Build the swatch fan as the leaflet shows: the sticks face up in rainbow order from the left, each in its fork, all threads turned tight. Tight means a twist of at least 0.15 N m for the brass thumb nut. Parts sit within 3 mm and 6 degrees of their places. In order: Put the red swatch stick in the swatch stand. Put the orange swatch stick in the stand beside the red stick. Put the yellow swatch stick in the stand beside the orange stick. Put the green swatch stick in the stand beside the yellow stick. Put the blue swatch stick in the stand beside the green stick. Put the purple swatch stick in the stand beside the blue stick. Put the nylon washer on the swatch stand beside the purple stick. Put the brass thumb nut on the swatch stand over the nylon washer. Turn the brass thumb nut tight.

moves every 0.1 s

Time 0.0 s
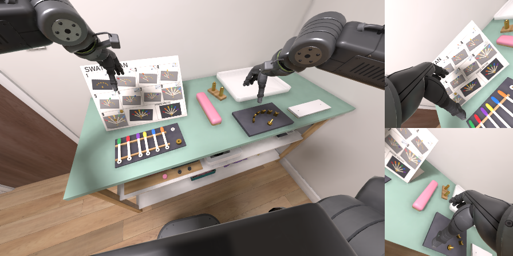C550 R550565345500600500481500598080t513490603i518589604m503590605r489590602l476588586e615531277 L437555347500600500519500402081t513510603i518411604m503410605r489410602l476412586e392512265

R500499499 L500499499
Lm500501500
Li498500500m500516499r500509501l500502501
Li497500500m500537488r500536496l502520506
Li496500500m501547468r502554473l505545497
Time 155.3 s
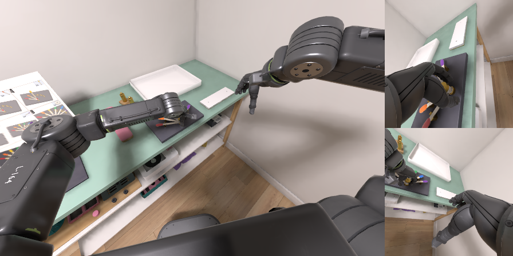C550 R539565331500600500482500598080t513490603i518589604m503590605r489590602l476588586e614528278 L487613353500600500484500401039t513486605i520437606m505430606r492466556l482467550e417565294

L493499514i500498500m501506499
L482500512m500501500e493497498
L481500507m500499500
L488499502
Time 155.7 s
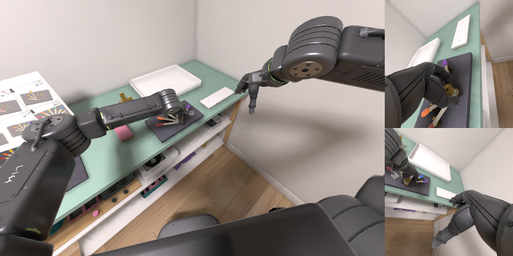C550 R539565331500600500481500598080t513490603i518589604m503590605r489590602l476588586e613528278 L484613358500600499483499401036t513486605i520436605m505437605r492466556l482467550e416564294

hold
Lm500499500
hold
hold
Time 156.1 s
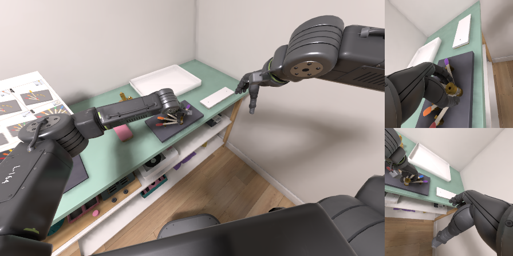C550 R539564331500600500481500598080t513490603i518589604m503590605r489590602l476588586e613528278 L483613358500600500483500401037t513486605i520436605m506436605r492466556l482467550e415564294

hold
L487500492501500500500
L477500487
L483500486
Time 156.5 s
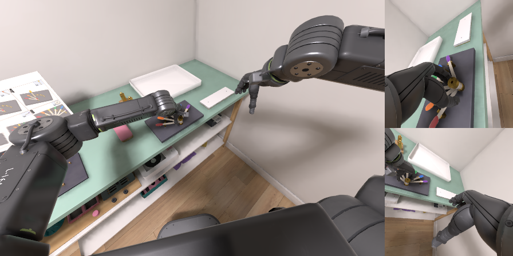C550 R539565331500600500481500598080t513490603i518589604m503590605r489590602l476588586e613528278 L479613356500600501483501401038t513486605i520434606m506436605r492466556l482467550e412564292

L500500490
L516500493
L523499493i500506500
L525499493i500509499
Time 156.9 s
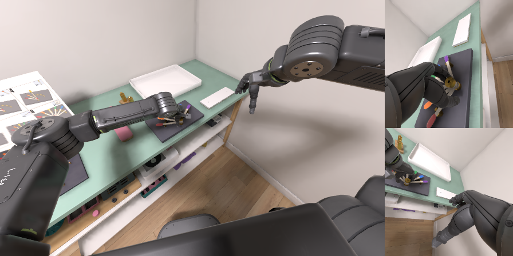C550 R539565331500600500481500598080t513490603i518589604m503590605r489590602l476588586e614528278 L483613354500600501484501401042t513486605i520430606m505432606r492466556l482467550e412565292

L524499494i500510499
L519499501i499509499m501507499e516497507
L508499510i500501500m501509499e514498506
L482499515i500498501e494496498
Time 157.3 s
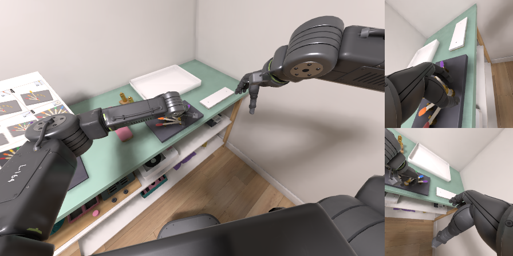C550 R539565331500600500481500598080t513490603i518589604m503590605r489590602l476588586e613528278 L488613356500600500483500401035t513486605i520439605m506437605r492466556l482467550e417565295

L460500512i500496501m500501500
L459500501m500499500
L475499489i500499500
L498499486
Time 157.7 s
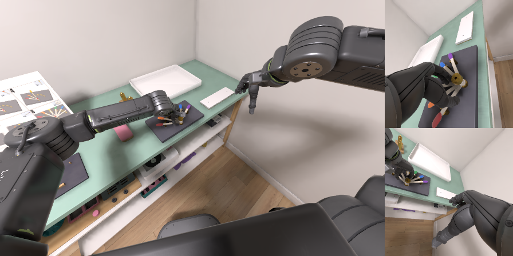C550 R539565331500600500481500598080t513490603i518589604m503590605r489590602l476588586e614528278 L478613356500600501483501401037t513486605i520436606m506437605r492466556l482467550e410564291

L513499489
L520499493
L524499494
L527499493
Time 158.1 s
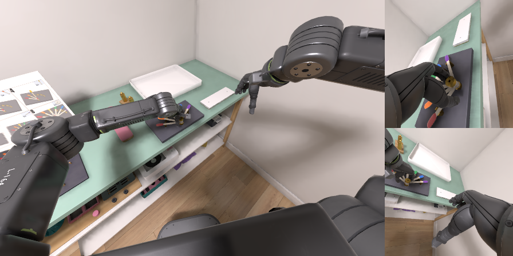C550 R539565331500600500482500598080t513490603i518589604m503590605r489590602l476588586e614528278 L483613354500600500485500401041t513486605i519429606m504435605r492466556l482467550e413565292

L526499494i502509499
L523499500i501509499m501503500
L511499509i500503500m501508499
L494499514i500499500e503496502
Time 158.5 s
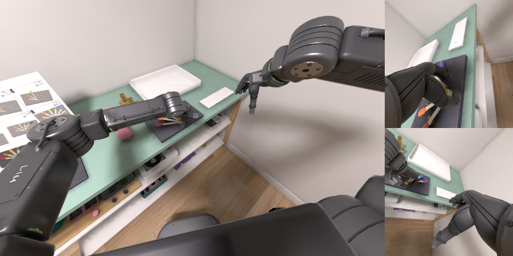C550 R539565331500600500481500598080t513490603i518589604m503590605r489590602l476588586e613528278 L488613356500600500483500401036t513486605i520438605m505436605r492466556l482467550e417566295

L481499512m500501500
L480499507
Lm500499500
hold
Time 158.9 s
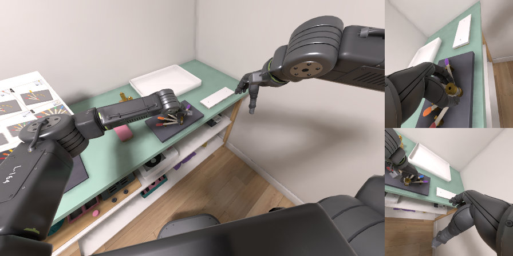C550 R539565331500600500481500598080t513490603i518589604m503590605r489590602l476588586e614528278 L484613358500600500483500401037t513486605i520436605m505436605r492466556l482467550e415564294

hold
hold
hold
hold
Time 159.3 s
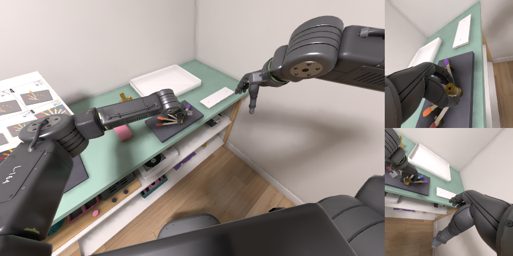C550 R539565331500600500481500598080t513490603i518589604m503590605r489590602l476588586e613528278 L483613358500600500483500401037t513486605i520436605m506436605r492466556l482467550e415564294

Lt500497500i500502500m500503500
Lt500495500i500504500m500505500
Lt500495500i500504500
Lt500495500i500504500m500505500
Lt500496500i500504500m500505500
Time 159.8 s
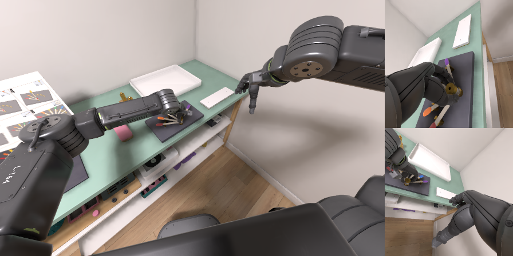C550 R539565331500600500481500598080t513490603i518589604m503590605r489590602l476588586e613528278 L483613358500600500483500401028t513481605i520440605m505441605r492466556l482467550e415564294

Lt500496500i500504500m500505500
Lt500498500i500504500m500505500
Lt500501500i500504500m500505500
Li500504501m500500499
L499500499t500498499i499500500m500502499
Lt501484496i499506498m499508497r500500498l500500499
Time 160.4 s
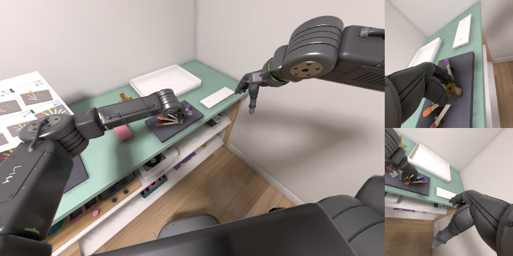C550 R539565331500600500481500598080t513490603i518589604m503590605r489590602l476588586e613528278 L484613359500600500483500401022t513480605i520446606m506445605r492466556l482467550e415564294

Lt502472490i498511495m499514494l500500498
Lt502474491m499513495r500500497l501500498
Li498511496l501500498
Lr500500498l501499498
Lr500500498
Lr500500498l500500498
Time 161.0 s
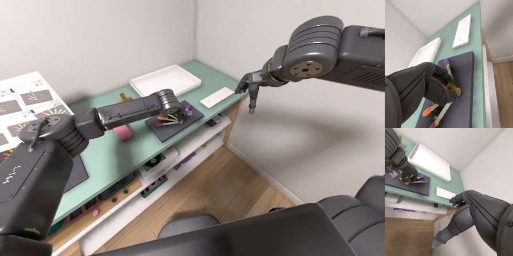C550 R539565331500600500481500598080t513490603i518589604m503590605r489590602l476588586e613528278 L483613359500600500483500401018t512477604i520447605m505447605r492466552l482466547e415564294

Lt503472489i498512496m500514493r500500498l500500498
L499499499500501500500t504468486i498514495m500516492r500500498
L499499499500506500500t505466484i498515494m500517491r500500498l500500498
L499499499499511500500t503473490i498511496m499514494r500499498
L500499499500515500500t502476491m498513494l500499498
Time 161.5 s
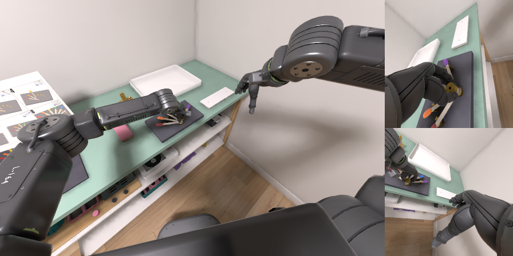C550 R539565331500600500481500598080t513490603i518589604m503590605r489590602l476588586e613528278 L483613359500600500478500402018t514477604i521447605m507447605r492466549l482466544e414564294

L500499499500517500500i497510497r500499499
L500499499500518499500r500499499
L499499499500518499500
L500499499500518499500
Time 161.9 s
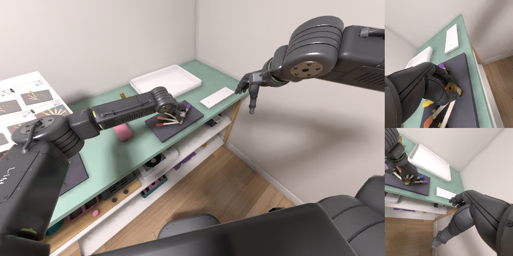C550 R539565331500600500481500598080t513490603i518589604m503590605r489590602l476588586e613528278 L483613359500600499459499409017t516477604i519446605m505448605r492465548l482465543e413564293

L500499499500518500500t498473489i499513495m500513494r499499499
L500499498500518500500t498470487i498515494m500514493
L500499498500517500500t498467485i498516494m499515493e499498500
L500499498500514500500t497467485
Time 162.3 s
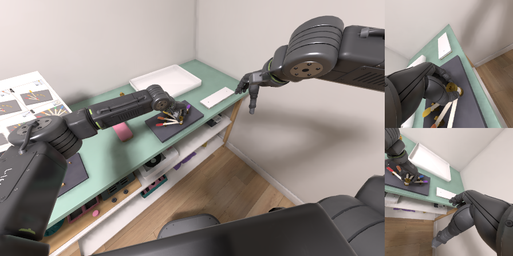C550 R539565331500600500481500598080t513490603i518589604m503590605r489590602l476588586e614528278 L483613359500600500443499418017t517477604i519446605m506448604r491464547l482465543e412564292

L500499498500510500500
L500499499500508500500t496468485
L500499499500507499500
L500499499500506499500
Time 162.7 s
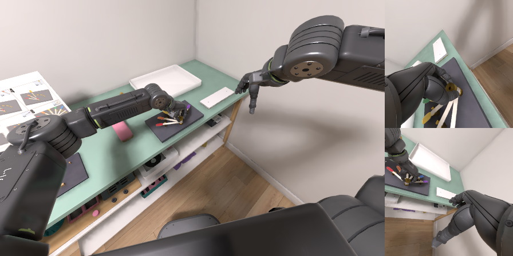C550 R539564331500600500481500598080t513490603i518589604m503590605r489590602l476588586e613528278 L483613359500600499433499426016t517476604i519446605m502449604r491464547l482465543e411564293

L499499499501506500500t494468485
L500499499501506500500
L500499499500499500500
Lt493468484m502515492
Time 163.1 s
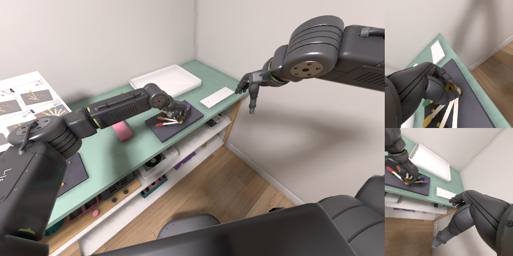C550 R539564331500600500481500598080t513490603i518589604m503590605r489590602l476588586e613528278 L483613359500600500428500430016t517476604i519446605m502449604r491464547l482465543e411564292

hold
L500499499500500500500
Lt493468485
L499500500500500500500m505516491
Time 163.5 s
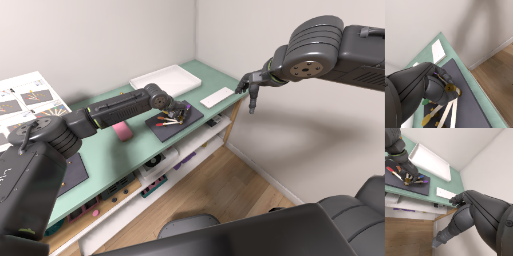C550 R539564331500600500481500598080t513490603i518589604m503590605r489590602l476588586e613528278 L484613358500600499430500428015t514476604i520447605m499449604r491464547l482465543e411564293

L499500500
hold
Lt493468484m505517490
Lt497471487i498513495
Lt496486495i499506498m503508496
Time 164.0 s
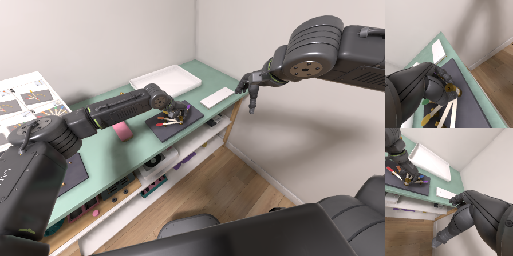C550 R539564332500600500481500598080t513490603i518589604m503590605r489590602l476588586e613528278 L484613358500600499431500428015t514476604i520447605m501448605r491464547l482465543e411564293

Lt500501500i499500500m499501500
Li500499500m498500500
Lt499501500i500498500m499498500
Lt499501500i500498500m499498500
Lt498503500i500496500m500495500r500501501l500500501
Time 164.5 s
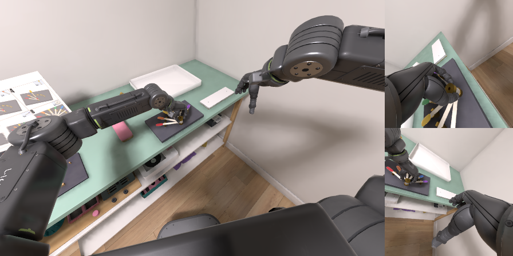C550 R539564331500600500481500598080t513490603i518589604m503590605r489590602l476588586e613528278 L484613358500600499431499428020t515479605i520445605m499447605r491464547l482465543e411564292

Lt498505499i500494500m502493500
Lt498504500i500496500m503494501r500502505l500501503
Lt499501500m504496500r500501504l501503504
Lm503498500l501502505
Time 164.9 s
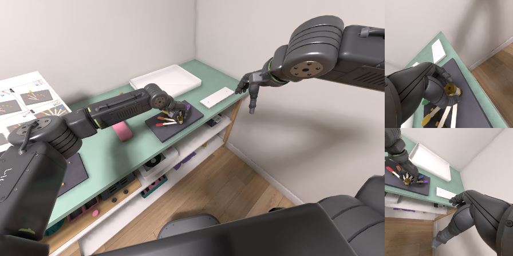C550 R539564331500600500481500598080t513490603i518589604m503590605r489590602l476588586e613528278 L484613358500600499431499428031t513483604i520440605m502440605r491466551l482466545e411564292

Lm503499500r500500502
hold
Lr500500502l500500501
Ll500500501
Lr500500502l500500501
hold
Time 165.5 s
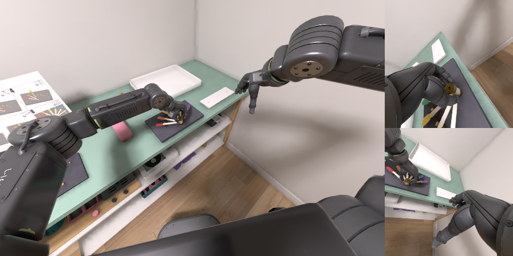C550 R539564331500600500481500598080t513490603i518589604m503590605r489590602l476588586e613528278 L484613358500600499431499428030t513482604i520440605m505439605r491466554l482468549e411564292

hold
hold
L500499498
hold
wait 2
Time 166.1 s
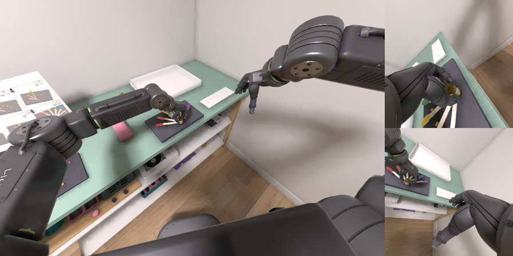C550 R539564331500600500481500598080t513490603i518589604m503590605r489590602l476588586e613528278 L484613358500600499431499428030t513482604i520440605m505439605r491466555l482467550e411564292

L499499500500484500500
L498499501501467500500
L498499501501454500500
L499498501502453500500
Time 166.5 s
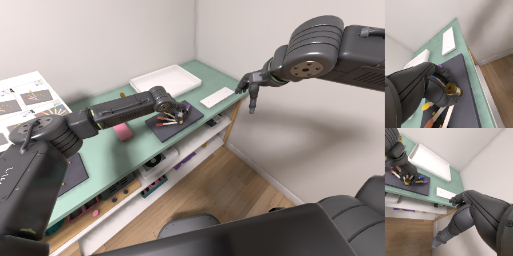C550 R539564331500600500481500598080t513490603i518589604m503590605r489590602l476588586e613528278 L483614359500600499461499408030t513482604i520440605m505439605r491466555l482467550e412564293

L500498500501466500500
hold
hold
hold
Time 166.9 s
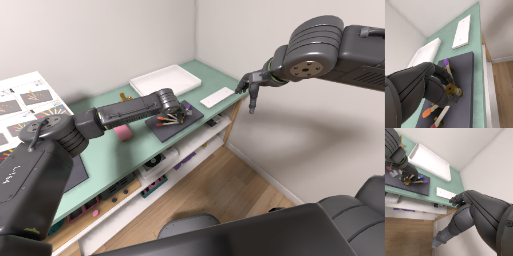C550 R539564331500600500481500598080t513490603i518589604m503590605r489590602l476588586e613528278 L484613359500600500482500402030t513482604i520440605m505439605r491466555l482467550e415564294

L499499499
hold
L499499499501499500500t500495500i500504500m500505500
L499499498
L499499498500499501500i500504500m500505500
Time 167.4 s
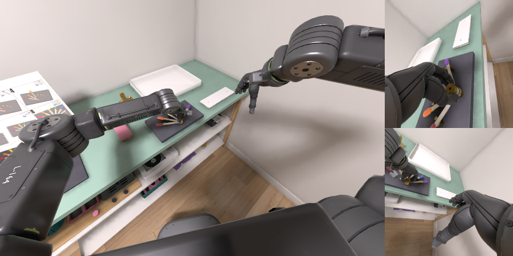C550 R539564331500600500481500598080t513490603i518589604m503590605r489590602l476588586e613528278 L483613359500600501483501401024t513480605i520443605m505443605r491466555l482467550e415564294

Lt500501500i500504500m500505500
Li500504500m500505500
Li500504500m501500500
hold
Lt501486497i499505498m500506497
